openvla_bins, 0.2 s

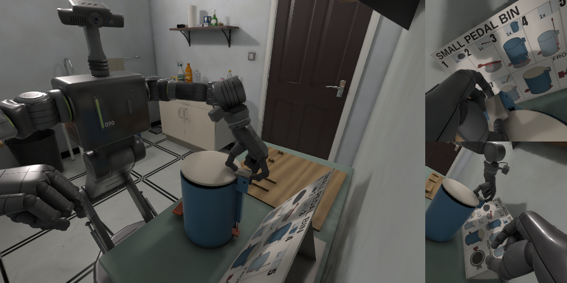R -223 118 316, 37 73 58, 81 -56 18, 5, tips 15 33 124, 15 61 126, 7 44 74, -10 40 66, -21 39 59. L 82 93 547, -22 86 46, -87 -38 30, 22, tips 15 -21 107, 17 -72 108, 6 -45 63, -10 -43 56, -22 -42 51. Base. Camera 1383, 1 -90 -44

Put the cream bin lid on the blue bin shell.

128 128 128 128 128 128 12 128 128 128 128 128 128 128 128 128 128 128 128 128 128 128 128 131 129 129 128 127 20 128 134 131 127 123 130 128 128 128 128 128 128 128 128 128 128 128 128
